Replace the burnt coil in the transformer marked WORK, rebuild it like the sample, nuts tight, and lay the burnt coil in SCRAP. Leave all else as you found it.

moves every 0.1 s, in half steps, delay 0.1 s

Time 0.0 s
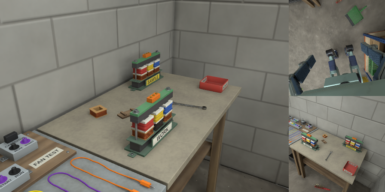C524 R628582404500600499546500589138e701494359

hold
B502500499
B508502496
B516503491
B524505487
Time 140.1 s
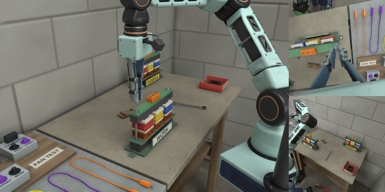C524 R493581435500600500455500411012e570518477

hold
hold
R499520503
R499540503
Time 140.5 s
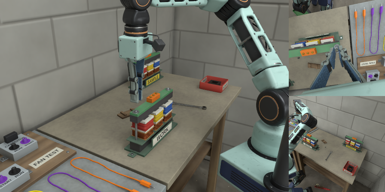C524 R493581435500600500455500411012e570518477

R499538503
R500522500
R500516500
R500514500500508500500e498504505
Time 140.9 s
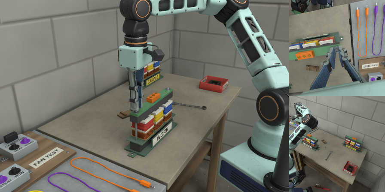C524 R493589435500600500455500411012e569520479

R500508500500546500500e507486488
R500504500500588500500e519464466
R500504500500608500500
R500504500500614500500
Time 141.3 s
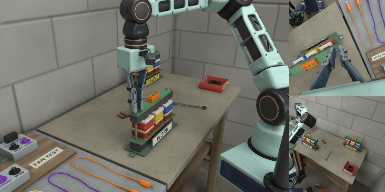C524 R493589435500600500416500446012e572514473

R501504502500614500500
R503504501500614500500e520460444
R503504501500612500500
R503504501500614500500
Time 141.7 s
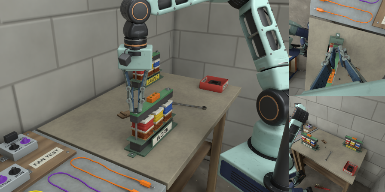C524 R493589435500600499401500516012e575507464

R504504500500614500500
R504504500502612499500e508478447
R506504499500612500500
R506504499499616498500
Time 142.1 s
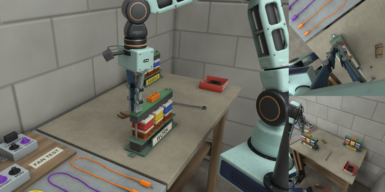C524 R493589435499600500446500584012e578501452

R506504499499612498500
R506504499499614498500
R507504497499608498500
R507504497499606498500
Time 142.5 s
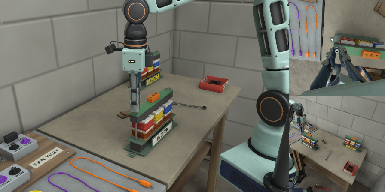C524 R492589436499600500536500593012e578497441

R507502497497602499500
R506502495498602501500
R506502495498602501500
R505500493497604499500
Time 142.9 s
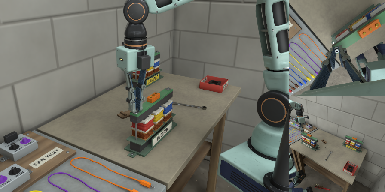C524 R493589436499600501590501543012e579496437

R505500493497602499500
R504500494497602499500
R504498494497604499500e499500498
R504498494498602501500
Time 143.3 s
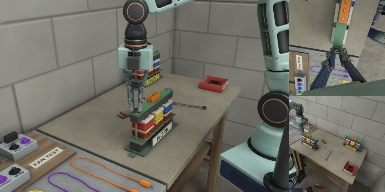C524 R493590436500600501595500469012e579496435

R504498494498602501500
R501496493498602501500
R501496493498604501500
R502496495498596501500
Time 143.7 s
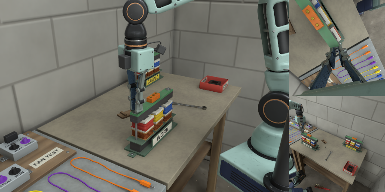C524 R493590436500600501556500417012e579496434

R500496496498560501500
R500496496498524501500
hold
hold
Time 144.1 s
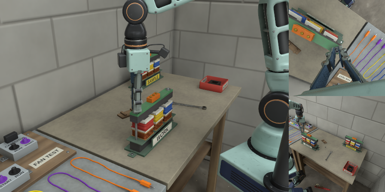C524 R493590436500600500523500403012e578496433

R501498497498500501510
R499500498500492500500
R500500500500454500500
R498502501500414500500
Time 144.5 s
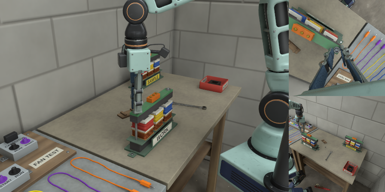C524 R493590435500600500528500404022e578496433

R500500500500396500500
R499500498502392499500
R500500500502390499500e501502515
R500500500500392500500
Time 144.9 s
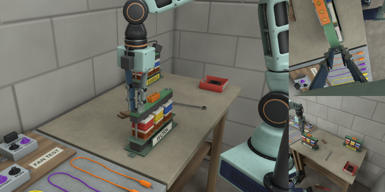C524 R493590435500600501587500451022e579496434

R501500502499392498500
R500500500501394497500
R500500500502394499500
R500500500500390500500
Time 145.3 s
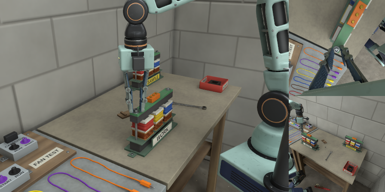C524 R493590436500600500593500537022e579497438

R500500500500390500500e499504521
R500502500501392497500
R500502500501394497500
R500500500502392499500
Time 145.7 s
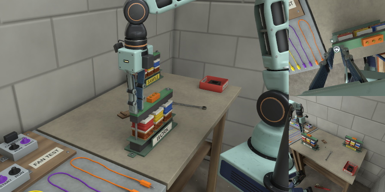C524 R493590435500600500536500593022e578498442

R501500502500394500500e501506529
R500500500500394500500
R500500500499392498500
R502500499501392497500e494516543
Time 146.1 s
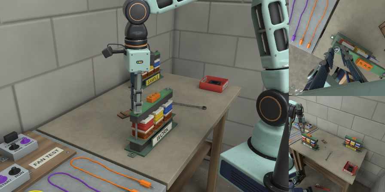C524 R493590435500600500459500591022e578499448

R500500500502390499500
R498500501500392500500
R500500500500394500500e489528556
R501502502502394499500
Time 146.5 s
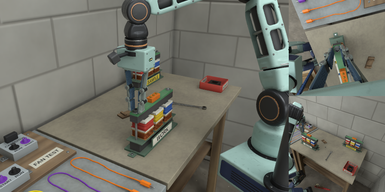C524 R493590435500600500406500533022e577504459

R500500500502392499500
R499500498501392497500
R500500500501394497500e477542558
R500500500499400498500
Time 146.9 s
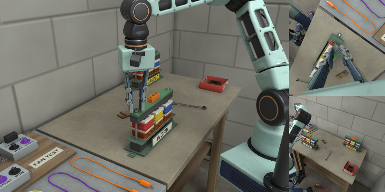C524 R493590435500600500411500455022e573512471

R501500502500436500500
R500502500
R499500498500498500500
R500500500500500500478
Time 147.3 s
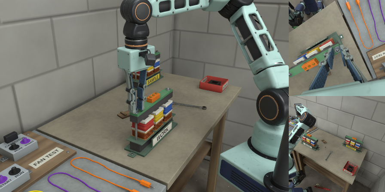C524 R493590435500600500427500431022e572515475

hold
R500500500
hold
hold
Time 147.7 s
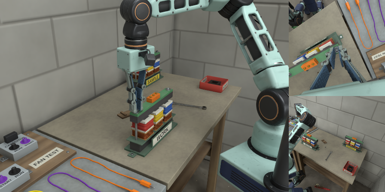C524 R493590435500600500428500431013e572515475

hold
R501500502500508500500
R501502502500546500500
R501502502500586500500
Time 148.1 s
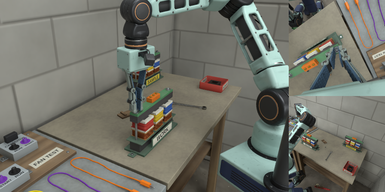C524 R493590435499600500419499442012e572514474

R501502502500604500500
R503502501500610500500e517464447
R503502501500610500500
R503502501500610500500
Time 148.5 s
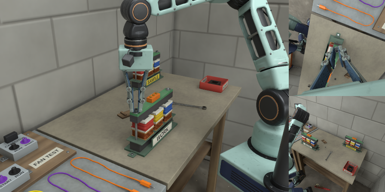C524 R493590435500600500400500506012e575507465

R503502501500610500500
R503502501500610500500
R503502501500608500500
R504502500500608500500e506484457
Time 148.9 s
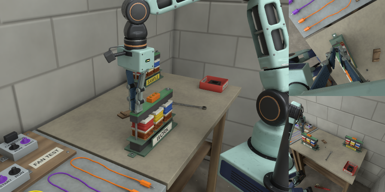C524 R493590435500600500443500582012e578500450

R504502500500610500500
R504502500500610500500
R504502500500610500500
R504502500498610501500
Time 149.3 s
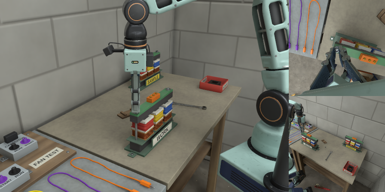C524 R493590436500600500520500598012e578498443

R504502500498610501500
R504502498498610501500
R504502498499610498500
R504500498497610499500
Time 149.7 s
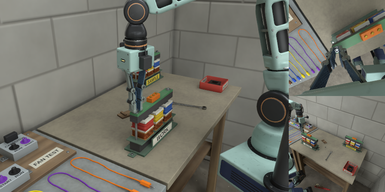C524 R493590436499600500579500562012e579497439

R504500498498610501500
R504500498498610501500
R504500498500608500500
R504500498500610500500
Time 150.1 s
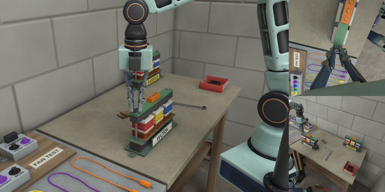C524 R493590436500600500599500485012e579496436

R504500498498608501500
R502500499498610501500
R502500499498608501500
R502500499498602501500
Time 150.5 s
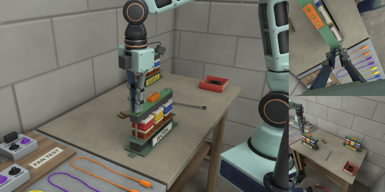C524 R493590436500600500550500413012e578496433

R502500499500566500500
hold
hold
R502500499
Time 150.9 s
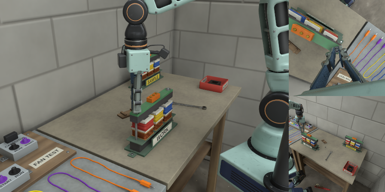C524 R493590436500600500523500403012e578496432

R502500499500500500510
hold
hold
R498500501
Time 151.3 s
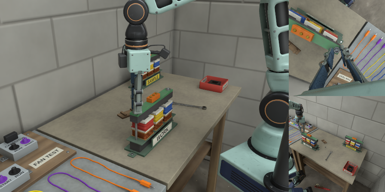C524 R493590436500600500522500403022e579496432

R498500501499492498500
R500500500499454498500e497502512
R500500500500416500500
R500500500500396500500
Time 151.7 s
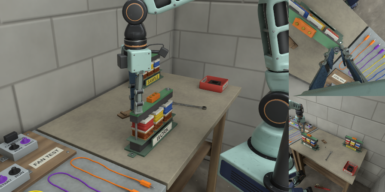C524 R493590436500600500552500415022e578496434

R499500498502392499500
R498500501502392499500
R501500502500390500500
R500500500500392500500e501502515
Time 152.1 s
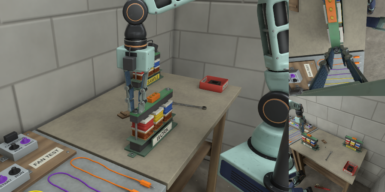C524 R493590436500600500598500479022e578496435

R500500500500392500500
R500502500501394497500
R500502500501394497500
R500500500500392500500
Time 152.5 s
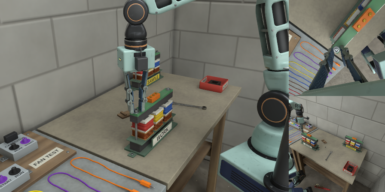C524 R493590435500600500583500556022e578497439

R501500502500392500500
R500500500502392499500e499506525
R499500498502392499500
R500500500501394497500
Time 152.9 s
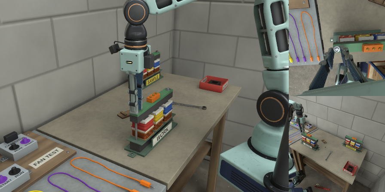C524 R493590436500600500517500599022e578498443

R500500500501394497500
R498500501500392500500e497512539
R501500502500392500500
R501502502499394498500
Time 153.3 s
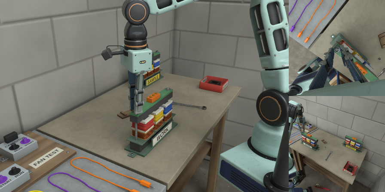C524 R493590436500600500449500586022e578499448

R501502497501394497500
R500500500502394499500e490526554
R500500500500394500500
R499500503499392498500
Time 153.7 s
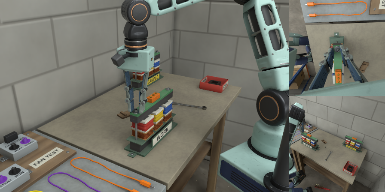C524 R493590436500600500401500513022e576506462

R500500500501392497500
R500500500502392499500
R500500500500400500500e482542551
R500500500500436500500
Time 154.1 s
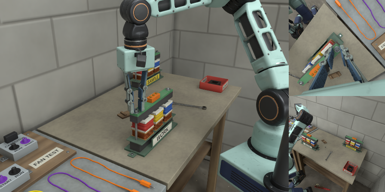C524 R493590436500600500421500439022e572514474

hold
hold
R500500500500500500478
hold
